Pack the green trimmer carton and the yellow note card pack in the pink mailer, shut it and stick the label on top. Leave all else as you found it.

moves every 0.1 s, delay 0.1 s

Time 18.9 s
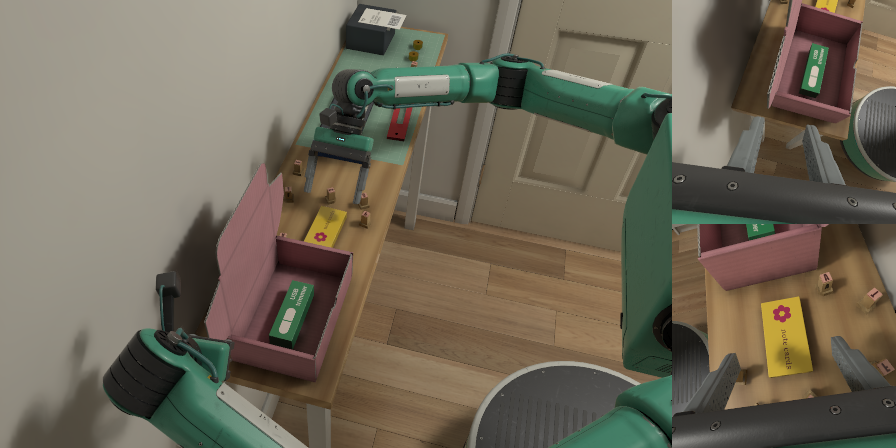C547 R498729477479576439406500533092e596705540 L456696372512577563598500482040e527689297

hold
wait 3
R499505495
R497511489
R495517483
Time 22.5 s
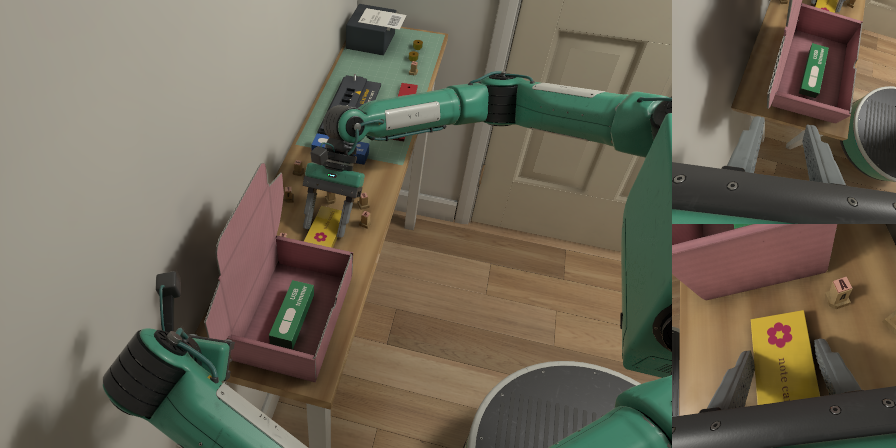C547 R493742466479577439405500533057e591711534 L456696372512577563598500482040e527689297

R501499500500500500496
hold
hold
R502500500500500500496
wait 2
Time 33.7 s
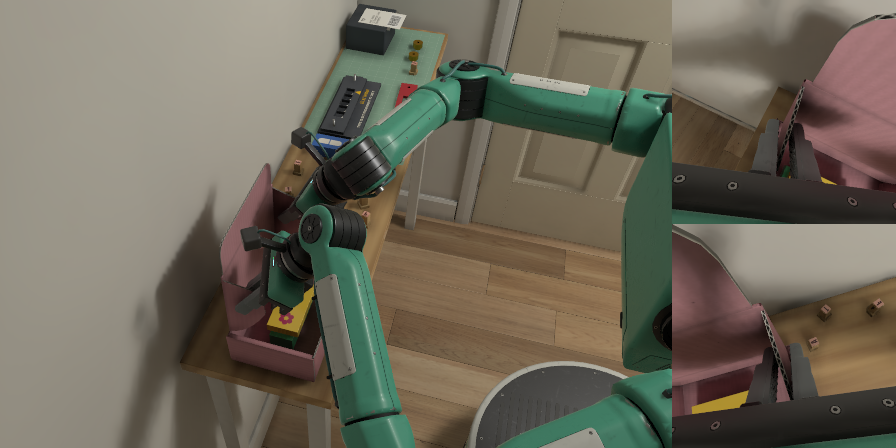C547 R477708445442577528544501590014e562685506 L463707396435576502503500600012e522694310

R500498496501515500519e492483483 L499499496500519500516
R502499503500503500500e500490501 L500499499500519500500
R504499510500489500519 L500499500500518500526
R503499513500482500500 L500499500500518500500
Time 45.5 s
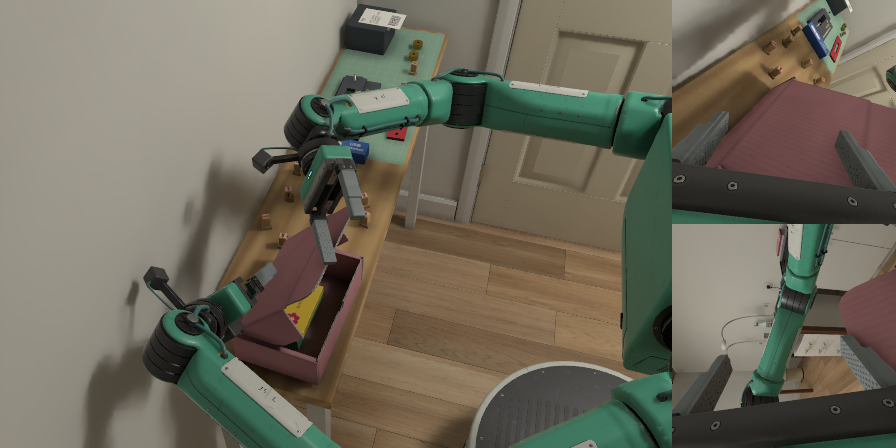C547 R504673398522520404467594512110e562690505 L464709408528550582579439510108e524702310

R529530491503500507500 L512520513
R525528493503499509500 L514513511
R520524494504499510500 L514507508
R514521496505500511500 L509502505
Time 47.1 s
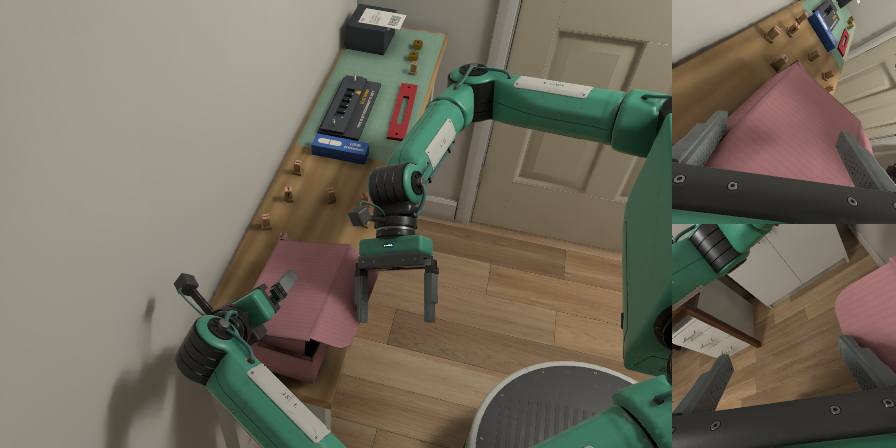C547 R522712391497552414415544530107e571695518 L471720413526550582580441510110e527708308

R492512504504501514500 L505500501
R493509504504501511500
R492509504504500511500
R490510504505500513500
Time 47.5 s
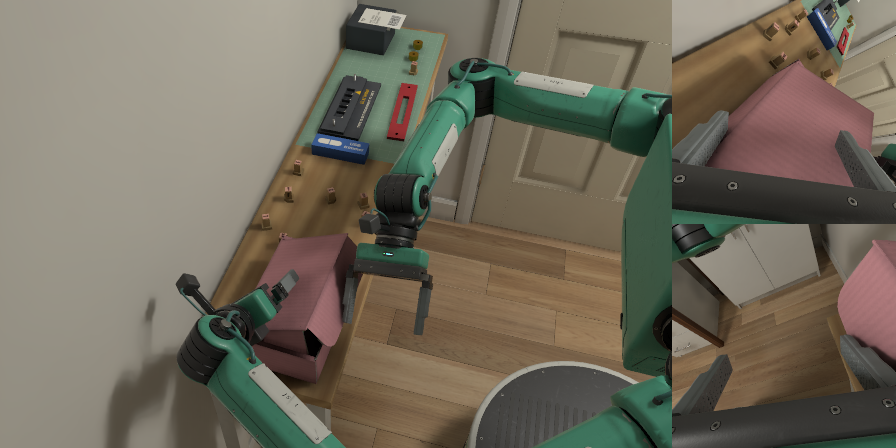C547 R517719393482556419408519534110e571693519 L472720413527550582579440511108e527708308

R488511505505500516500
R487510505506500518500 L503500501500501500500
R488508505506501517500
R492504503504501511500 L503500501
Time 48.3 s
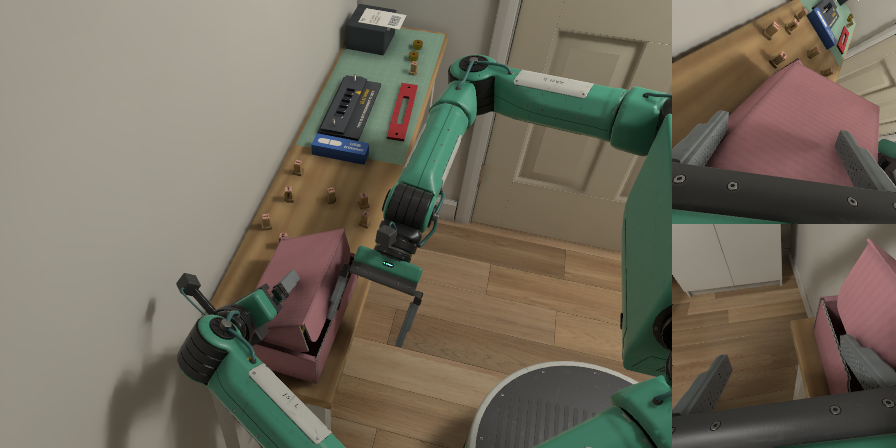C547 R511725395464557426407486534110e571692520 L472720413527550582580440510108e527708308

hold
hold
R499502502501500503500 L504501501499502502500
R498504503503499507500 L505503501498503505500
R498505503503499509500 L505504501497504506500
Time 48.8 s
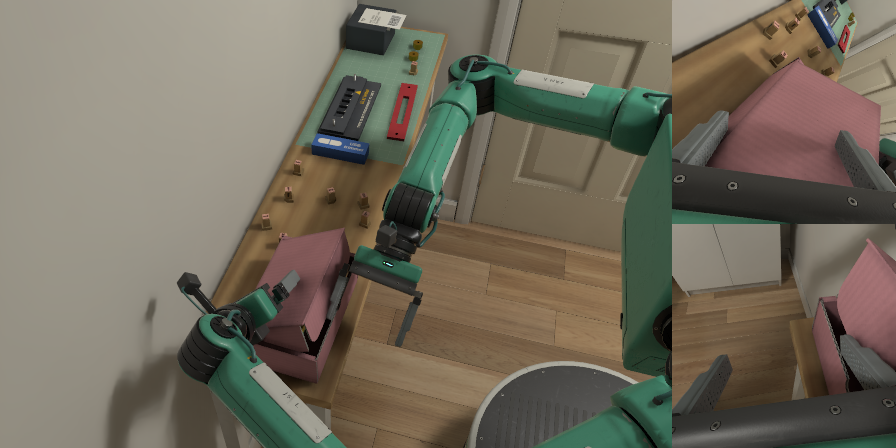C547 R510726395463556426407484534110e571692520 L472720413527552581581442510108e527708308

R498503503503499509500 L505505500497504506500
R498502503503499508500 L505506500496505507500
R498500503502499508500 L505508500496505508500
R499500502502500508500e502503502 L505508501496505509500
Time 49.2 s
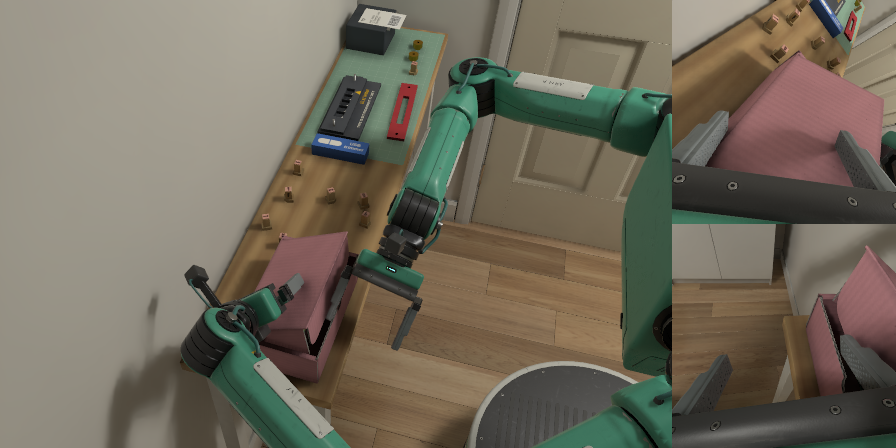C547 R510728396458555428409471531110e572694520 L473721413527556578586449508108e526707308

R501501501502500507500 L504508501496505509500
R501499501 L503506501497504506500
hold
hold
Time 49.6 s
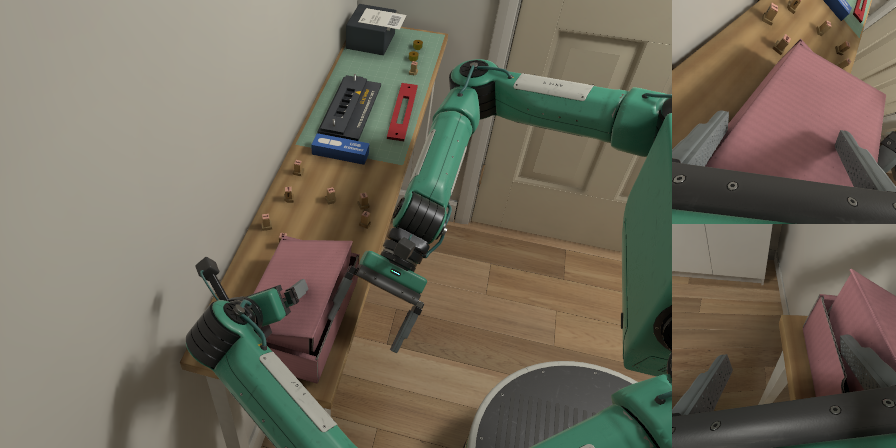C547 R510729396454554429412463529110e573695521 L474723413525562574590457504108e526706308

hold
R500498500500501503500 L502505501498501504500
R502498499501501504500 L501506501497502506500
R506497498 L501507502496503507500
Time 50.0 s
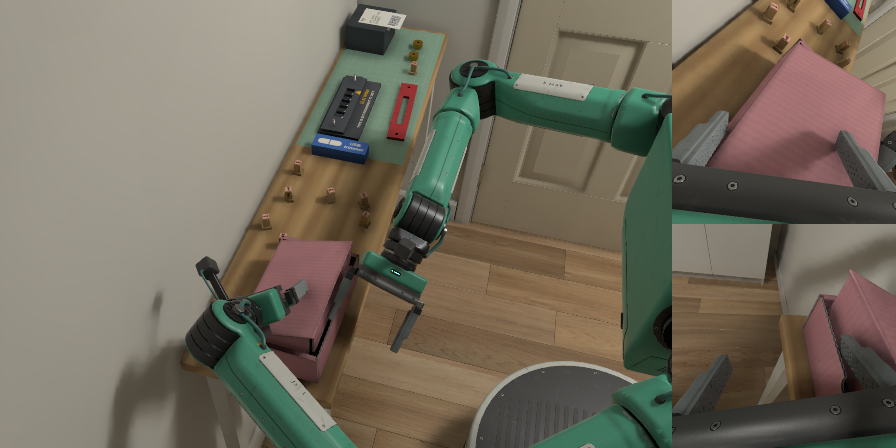C547 R510730396453553429412462529110e573696521 L474723413525562574591458504108e526706308

R510495497500500502500 L501508502496504507500
R519494494499500500500 L501509502496504508500
R528493492499500497500 L500507502496504508500
R531489494e502501502 L500505502496504507500
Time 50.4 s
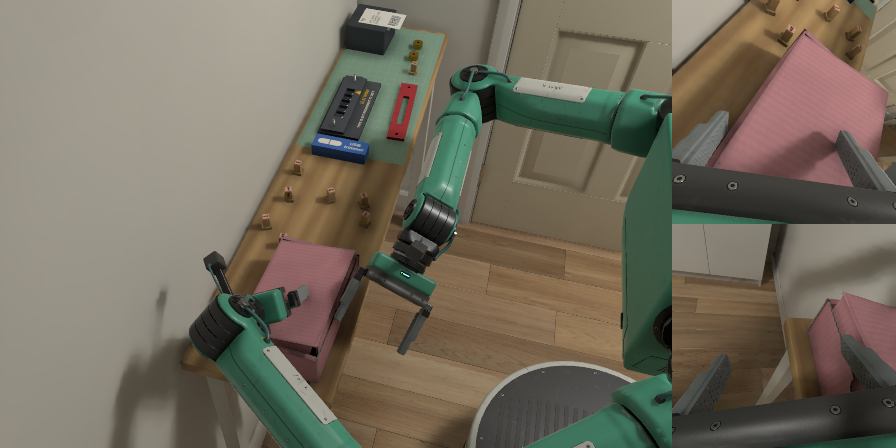C547 R514728395452552430413460530110e573699521 L474726413523568570594466502108e525705309

R528488499e503498504 L501505502497504506500
R523488503e505498508 L501506501
R520488505e505496508 L501507500
R514490506
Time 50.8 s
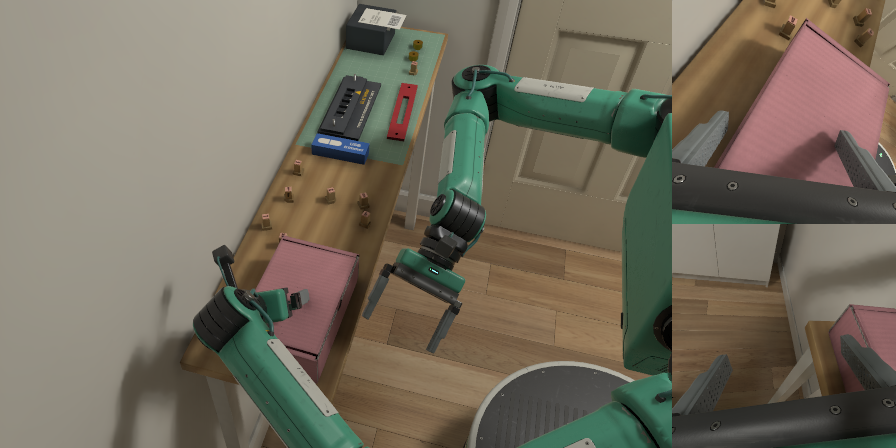C547 R526724394453553429412462530110e575699522 L474728414521572566596473498108e525705310

R510492505
hold
R502498501
hold
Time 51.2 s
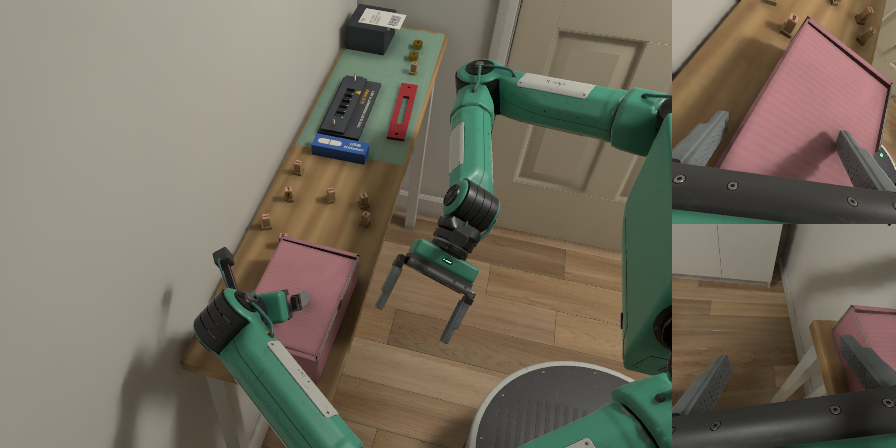C547 R530721396453553429412462530110e576698525 L474729414521572566596473498108e525705310

hold
R506495509 L499493501
R508490520499501499500 L498484500
R502488535496505497500 L497471497500499503500
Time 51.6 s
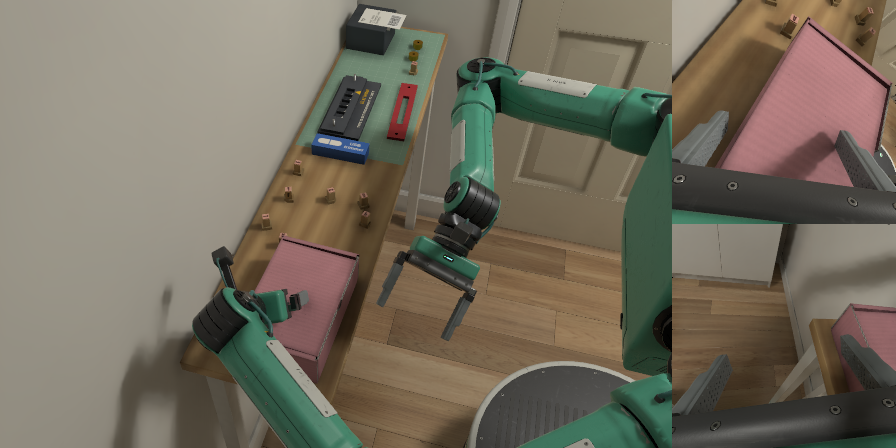C547 R531720398453553429412463530110e577697526 L473728414521572566596473498108e525705310

R492490546492509494500e534493535 L498465490499498506460
R486492552489511491500 L500464475498497509460
R483494553488512490500 L503468462498495511460
R482496552488512491500 L504471454498494512460e517484457
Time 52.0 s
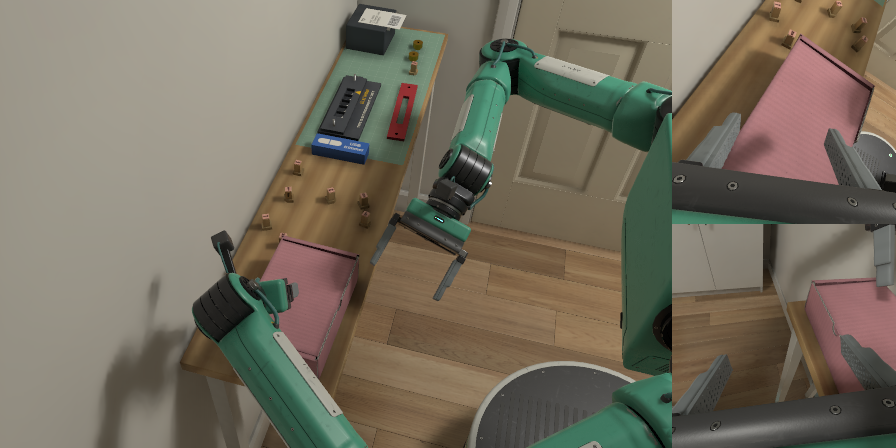C547 R527716417449549429414476545110e590694539 L472715407512575566598483502074e525699305

R483496551488513491500 L504474455498495512460e519484459
R484497553487513491500 L504479464499496510460
R486498553487512491500 L503486475499497507474
R486499555487513491500e535494517 L502492487
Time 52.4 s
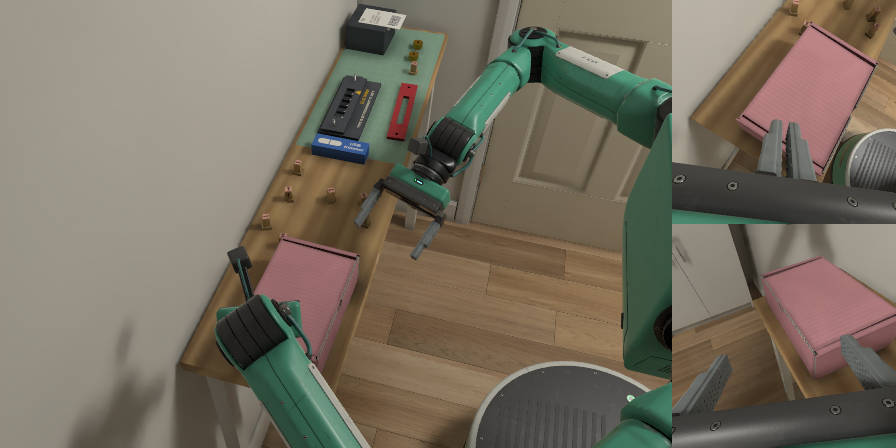C547 R520715439443544430422497562110e607694550 L474705390495576564600499510000e533693288

R489499553487513491460e532493514
R490499554487513492460
R491499555487512492460
R493500554487512492460
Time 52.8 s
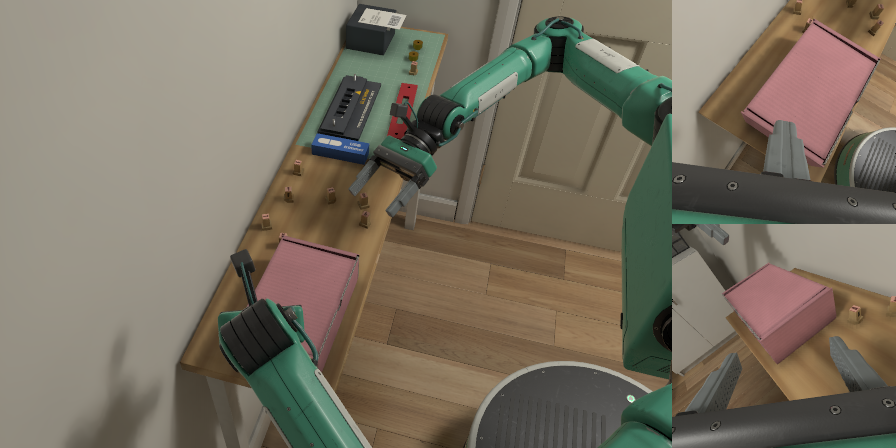C547 R515715462435538434436520574079e622692556 L474704388493577564599500510000e534692285

R495501554487512493460
R496501555486513493477
R498501556486513493500
R499501556486513494500
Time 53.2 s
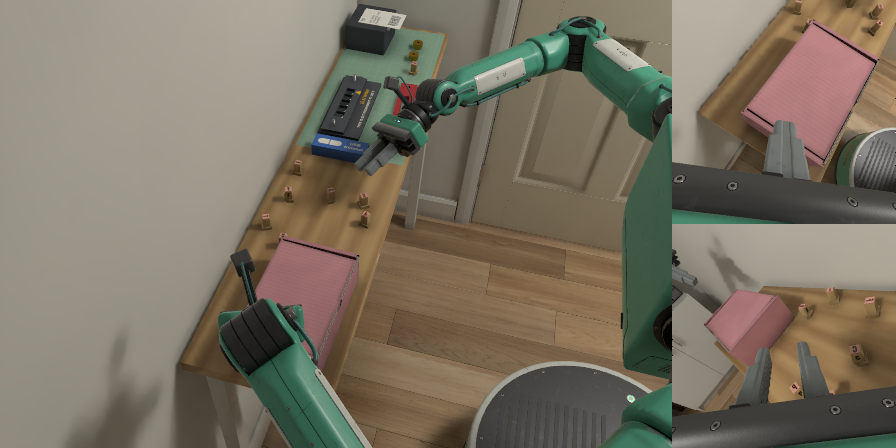C547 R513715482429534438450538578027e635693559 L474704388493577564599500510000e534692285

R501502557486513494500
R503502558486513495500
R504501557486513495500
R506501557486514495500
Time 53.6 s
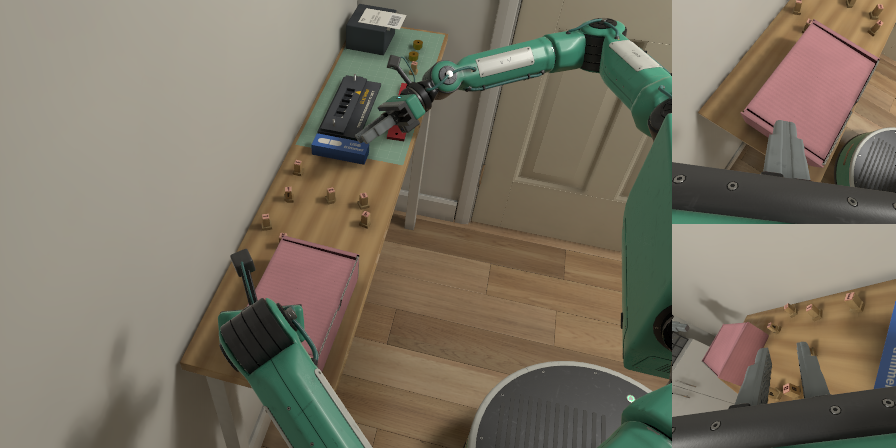C547 R513716510420527447471560574027e647695560 L474704388493577564599500510000e534692285

R508501557487514496500
R511501558487514497500
R512500558486514498500
R513500558486514498500
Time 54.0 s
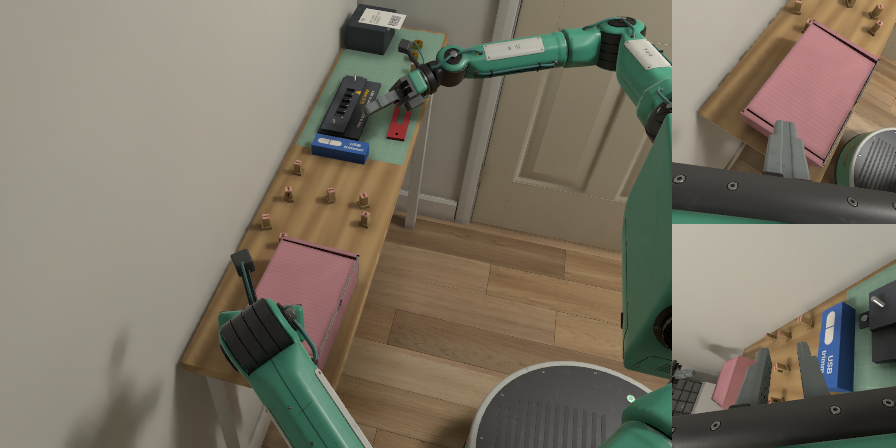C547 R517717534412523459489575565027e657694560 L474704388493577564599500510000e534692285

R515500558487514498500
R516499556487514499500
R517499557487514500500
R519499557488514501500e513492499
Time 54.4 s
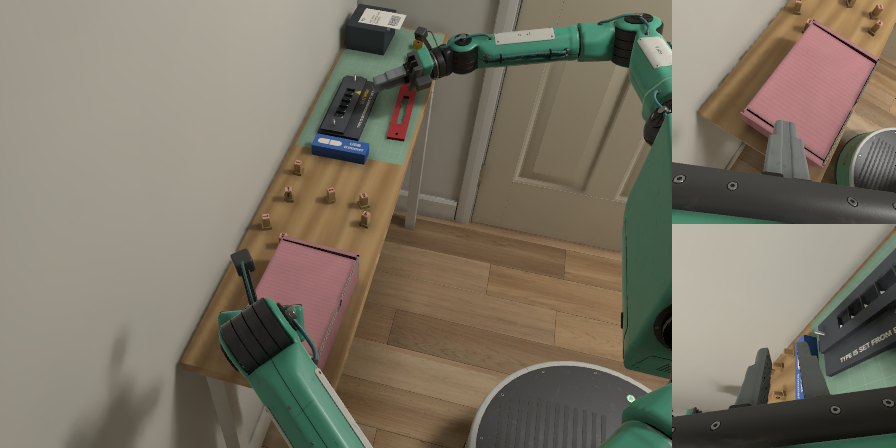C547 R523717559405518473502587549027e665692560 L474704388493577564599500510000e534692285

R520499556488514501500e513488499
R522498557488515502500e511491499
R522498556489515502500e509493499
R523498555489514503500
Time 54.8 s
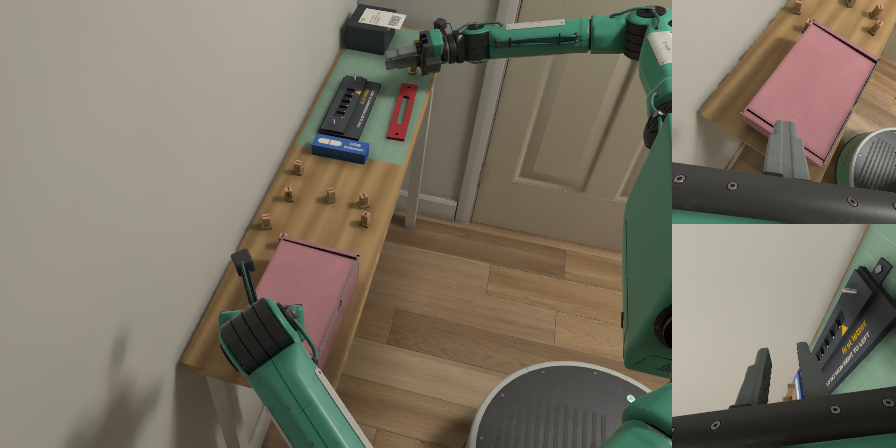C547 R531717583401513490509594532027e671687559 L474704388493577564599500510000e534692285

R524497555489514504500
R525497555490514504500
R526496555491514504500
R527496554491514505500
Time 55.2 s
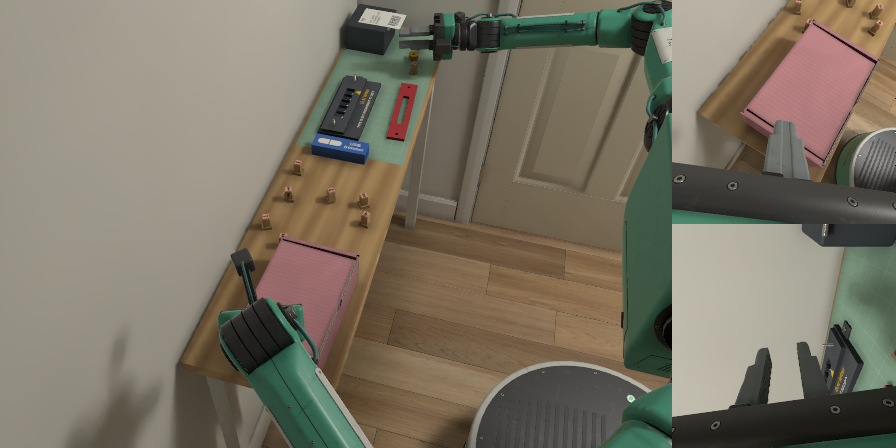C547 R541716606401507508509598515027e674684559 L474704388493577564599500510000e534692285

R528496554492514506500
R528497553493513506500
R527497550493511506500
R522497540496507504500
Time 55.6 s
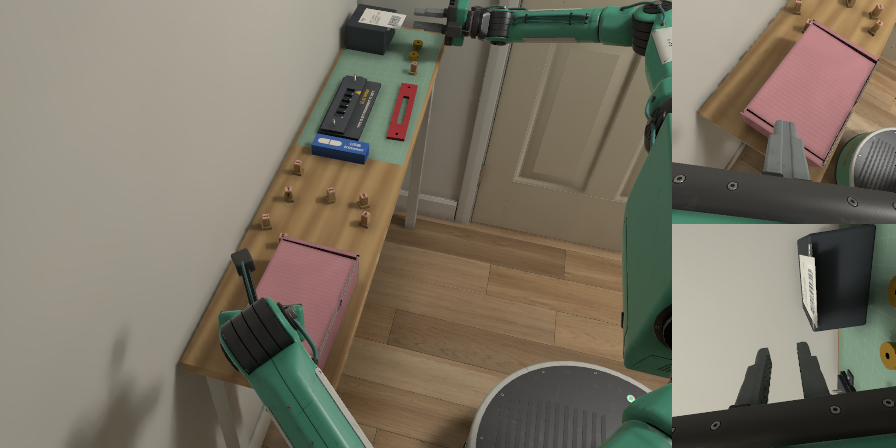C547 R553716630404501526502600502027e674684559 L474704388493577564599500510000e534692285

R516497527
R509497514
hold
hold
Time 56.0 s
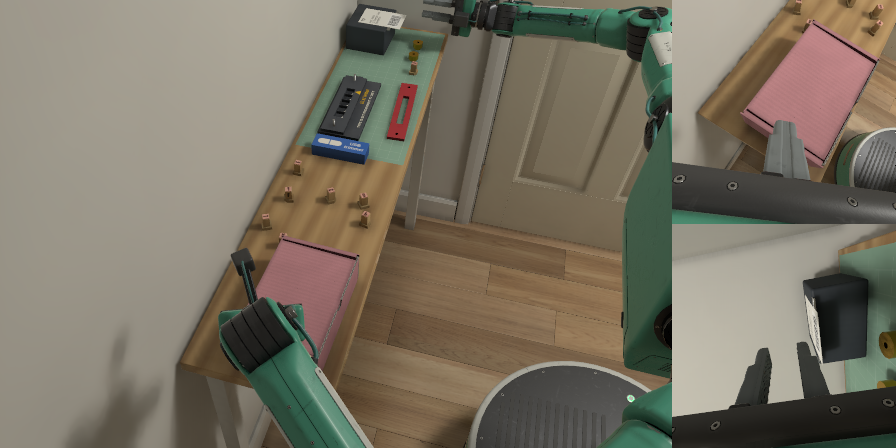C547 R558715640405500530500600500027e673688559 L474704388493577564599500510000e534692285

R501498498
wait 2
R501498497 L500499498
R501497497 L500499497
hold
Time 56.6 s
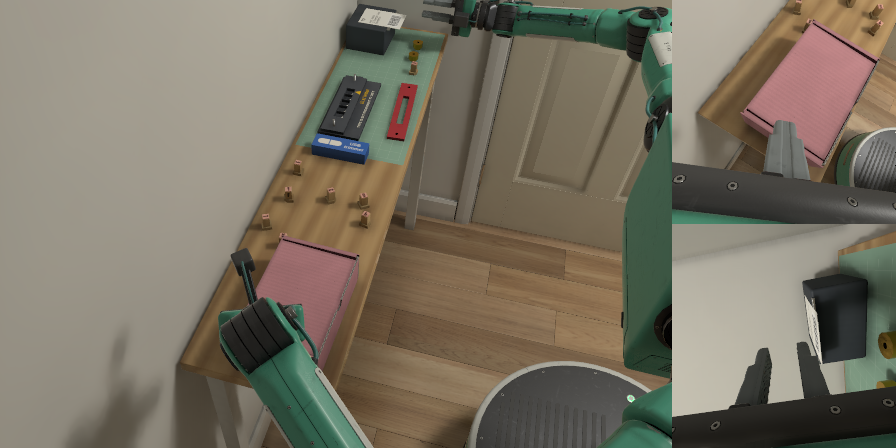C547 R558715640405500530500600500027e673688559 L474704388493577564599500510000e534692285

R501498498
hold
hold
R495504498
R489510497500501500500
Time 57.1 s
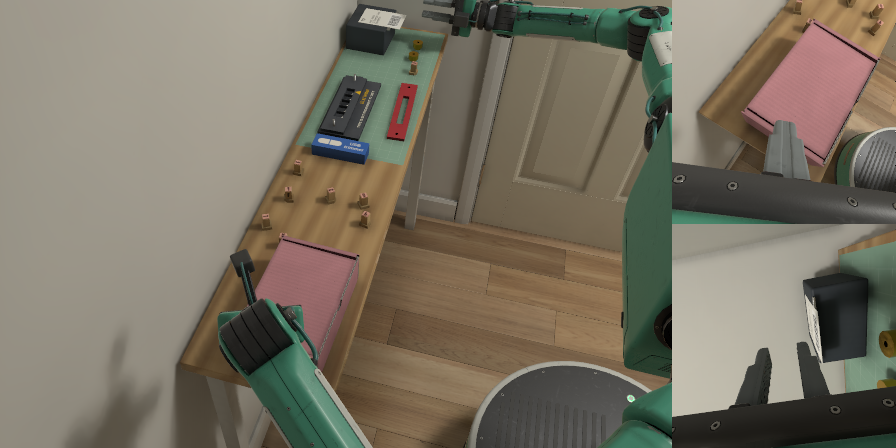C547 R558715640405500530500600500027e673687559 L474704388493577564599500510000e534692285

R481519497
R476522497500502500500
R475519499
R478511501
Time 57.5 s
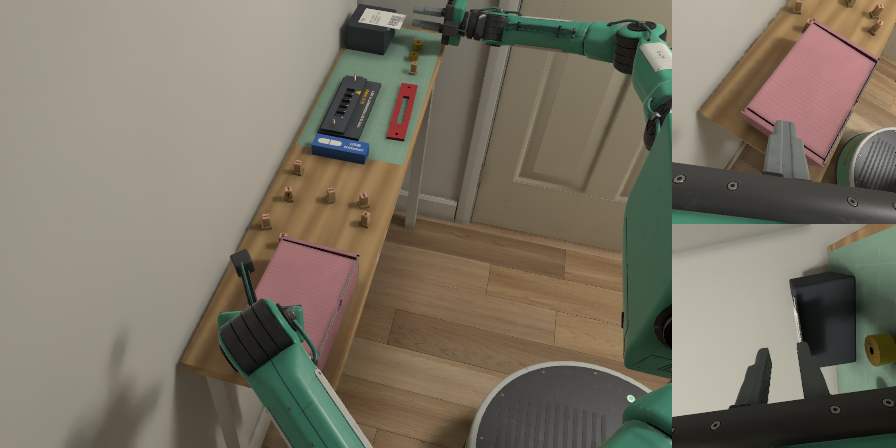C547 R551723639405500532500600500027e667697558 L474704388493577564599500510000e534692285

R483504502
R488500502
R494498501
hold
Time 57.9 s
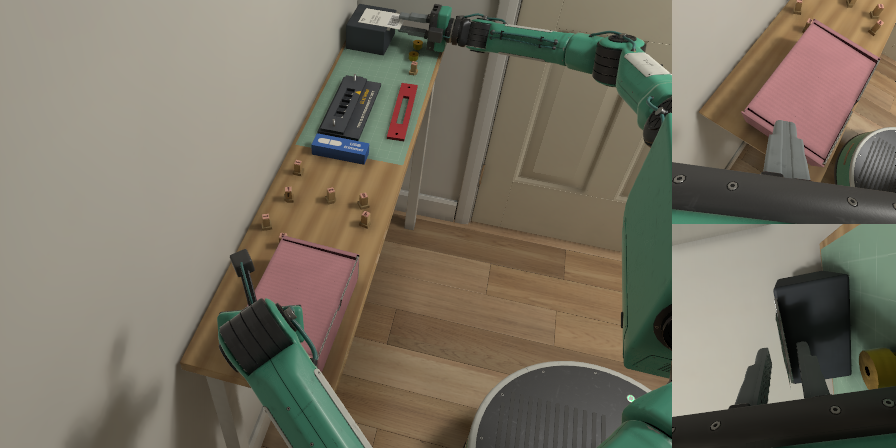C547 R543726640405500532500600500027e659703558 L474704388493577564599500510000e534692285

hold
R501498498500500500474
hold
hold
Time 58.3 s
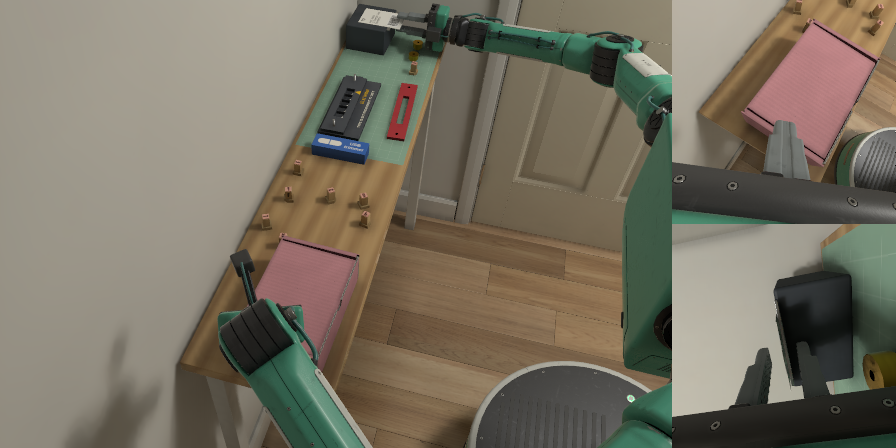C547 R542726640405500532500600500019e658703558 L474704388493577564599500510000e534692285

hold
hold
hold
R506493497
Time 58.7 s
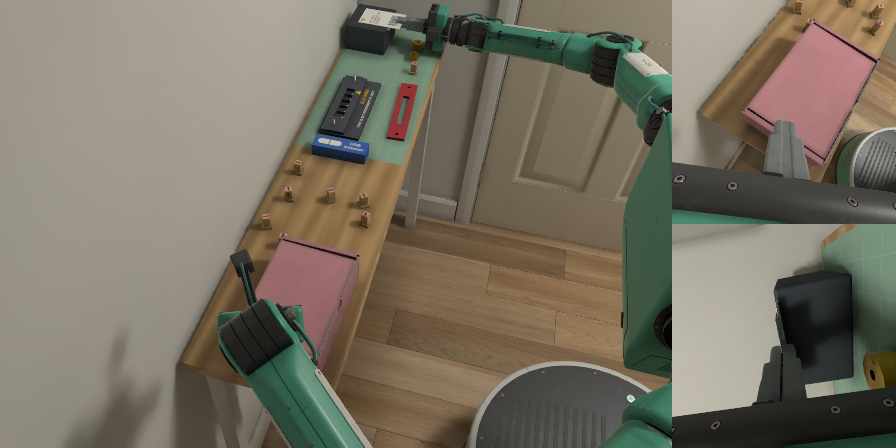C547 R542726640405500532500600500000e658703558 L474704388493577564599500510000e534692285

R512486493
R515478485
R512474475
R498477462e526480499
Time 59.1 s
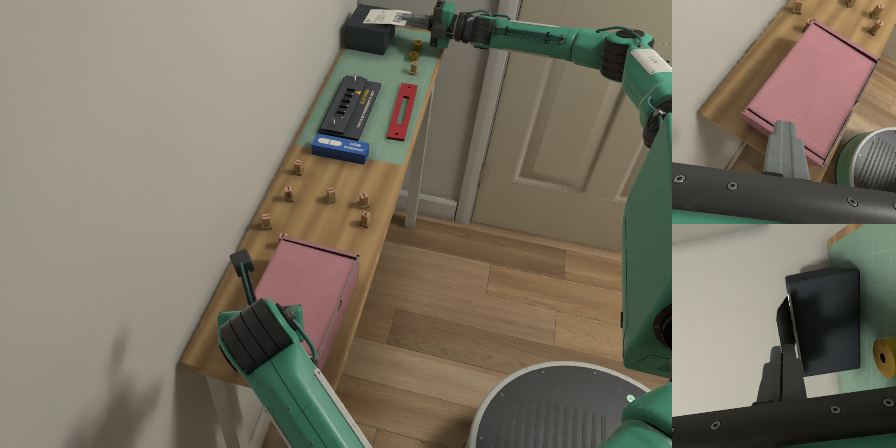C547 R546721638405500532500600500000e665699558 L474704388493577564599500510000e534692285

R485482452
R476488448
R475490448500499501500
R475490448499495501500
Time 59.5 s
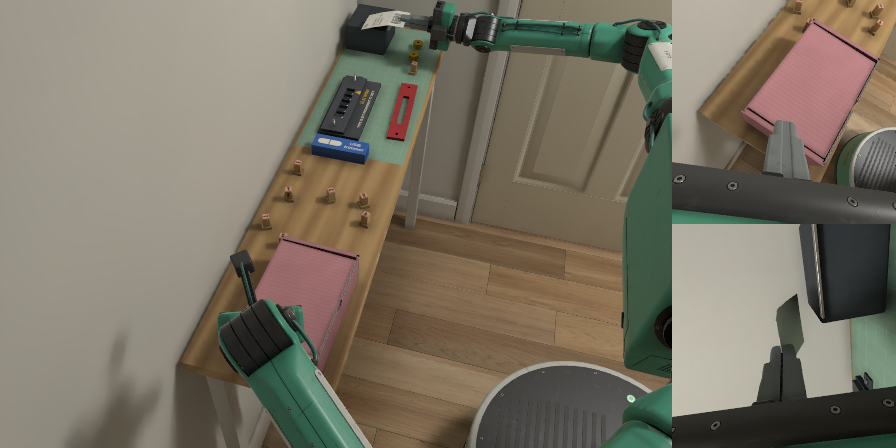C547 R541714620405500532500600500000e673696558 L474704388493577564599500510000e534692285

R474490447497490501500
R473489445496486502500
R474491445495483502500
R476491445494482502500
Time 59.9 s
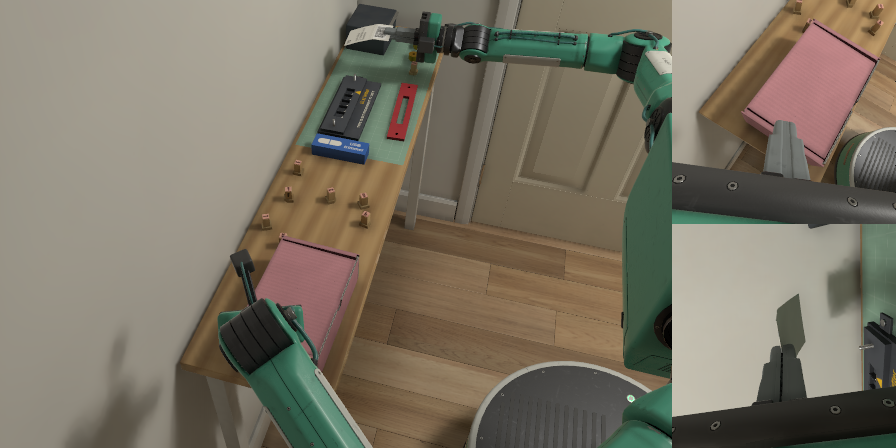C547 R529711599402500521499600496000e671700557 L474704388493577564599500510000e534692285

R477490445494481502500
R478491444495481501500
R478491444496480500500
R479491443497480499500
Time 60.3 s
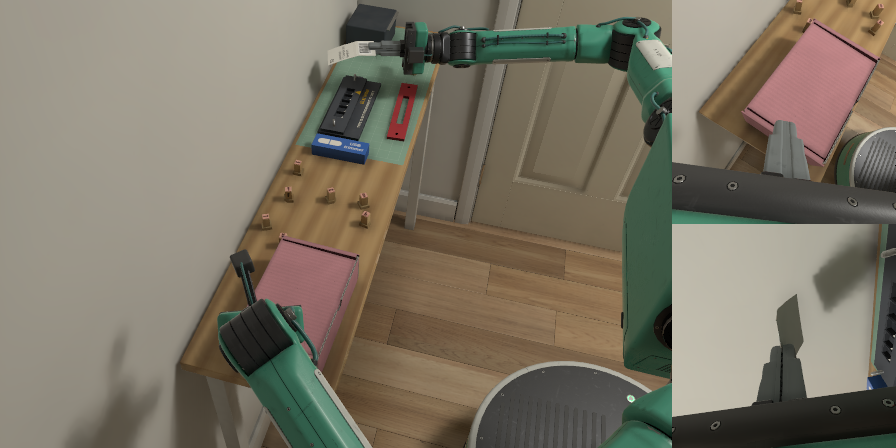C547 R518707576400498495498599488000e664694560 L474704388493577564599500510000e534692285

R479490443498480499500
R481490444498481499500
R482489444498481498500
R483489444499482498500
